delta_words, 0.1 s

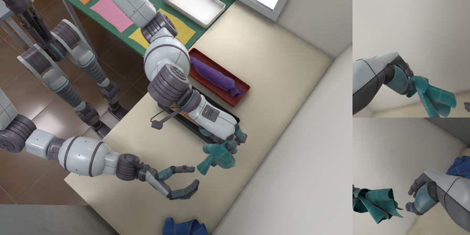R 58 891 99, 95 -11 30, 30 -5 -95, 26, tips 21 35 153, 30 81 155, 6 81 155. L 151 701 176, 39 90 -21, -80 45 40, 1, tips 22 -49 151, 29 -69 154, 6 -70 153. Base. Camera 1047, 0 94 34, 100 0 0

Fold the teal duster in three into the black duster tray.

R right 4 down 3 away 2 tipaway 4 ccw 1 tipright 2 close 1t500500499i500500500m500500500 L left 2 down 1 away 1 tipaway 1 ccw 1 close 1t502488496i500509497m499503499 B500500500
